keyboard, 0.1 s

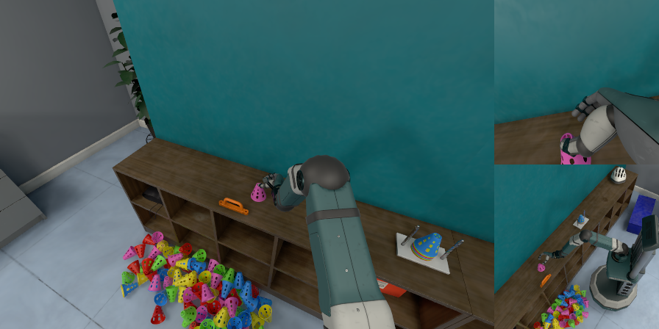R 80 714 723, -61 56 56, 68 0 74, 46, tips 15 17 124, 21 77 126, 4 77 125. Base. Camera 834, 0 65 76, 100 0 0

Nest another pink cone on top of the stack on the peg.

> a4 f9 w4
